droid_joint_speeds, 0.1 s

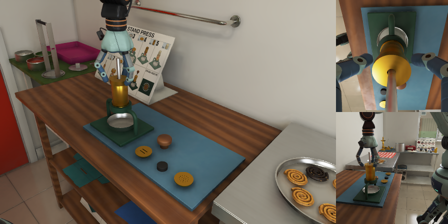R joints -9 26 90 -1 57 55, 514 80 1005, -1 0 -100, 70 -72 -1, 65, tips 0 -41 147, 35 20 146, -35 20 146. Torso joints 278. Base. Camera -71 -401 1312, 77 40 -50, 48 -88 4

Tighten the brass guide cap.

[-0.01, 0.01, -0.02, -0.01, 0.01, -1.90, 0.54, 0.000, 0.000, 0.000, 0.000, 0.000, 0.000, 0.000, 0.000, 0.000, 0.000, 0.000, 0.000, 0.00]
